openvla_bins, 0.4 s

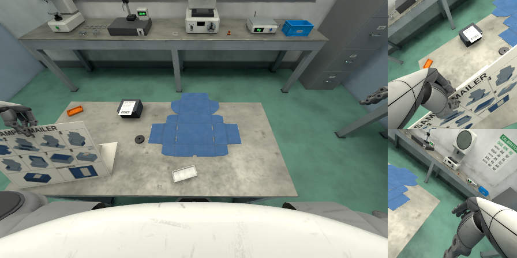R 563 -39 384, 0 56 83, 0 -83 56, 104, tips 9 -10 133, 25 112 135, 7 113 135, -11 113 131. L -646 13 508, 6 89 44, 9 44 -89, 0, tips 17 -43 133, 25 -56 134, 8 -56 135, -11 -56 131. Base. Head 0 56. Camera 677, 0 -56 -83

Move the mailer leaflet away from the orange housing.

128 128 128 128 128 128 255 128 128 128 128 128 128 128 128 128 128 128 128 128 120 115 128 128 128 1 128 128 128 128 128 128 128 128 128 128 128 128 128 128 128 128 128
